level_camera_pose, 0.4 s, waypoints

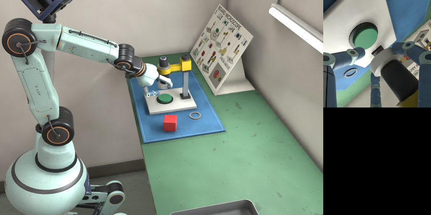R -24 755 1214, 51 76 40, 59 -65 47, 54, tips 0 -31 144, 35 15 146, -33 15 145. Base. Camera 852, -2 58 82, 100 3 0
R494689553551576540559435547054t500500500i500500500m500500500 B500500500

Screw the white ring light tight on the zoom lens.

R496689552527576559531435569039t500499500i487498498m511498498
